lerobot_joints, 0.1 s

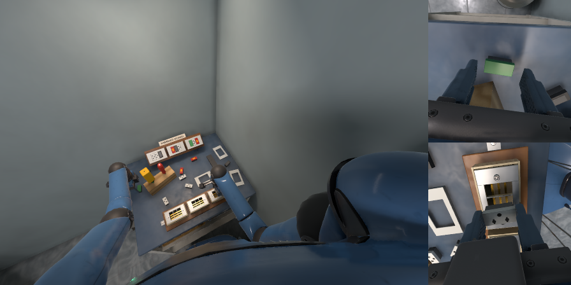R joints -15 -4 103 0 -98 91, 398 -131 97, 0 0 -100, -97 -23 0, 46. L joints 15 30 49 0 -79 -103, 579 350 57, 0 0 -100, 100 3 0, 62. Torso joints 831. Base. Camera 103 -21 932, 60 -18 -78, -28 -96 0
{"right_j1.pos": -14.9, "right_j2.pos": -4.3, "right_j3.pos": 102.6, "right_j4.pos": 0.0, "right_j5.pos": -98.3, "right_j6.pos": 91.5, "right_grip.pos": 49, "left_j1.pos": 15.0, "left_j2.pos": 29.9, "left_j3.pos": 48.7, "left_j4.pos": -0.1, "left_j5.pos": -78.7, "left_j6.pos": -103.5, "left_grip.pos": 66, "t1.pos": 831.3, "forward.pos": 0.0, "left.pos": 0.0, "turn_left.pos": 0.0}

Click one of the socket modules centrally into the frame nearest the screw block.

{"right_j1.pos": -14.5, "right_j2.pos": -4.5, "right_j3.pos": 102.1, "right_j4.pos": 0.0, "right_j5.pos": -97.7, "right_j6.pos": 94.2, "right_grip.pos": 39, "left_j1.pos": 14.9, "left_j2.pos": 29.9, "left_j3.pos": 48.8, "left_j4.pos": -0.1, "left_j5.pos": -78.6, "left_j6.pos": -103.4, "left_grip.pos": 66, "t1.pos": 831.4, "forward.pos": 0.1, "left.pos": -0.1, "turn_left.pos": 0.0}
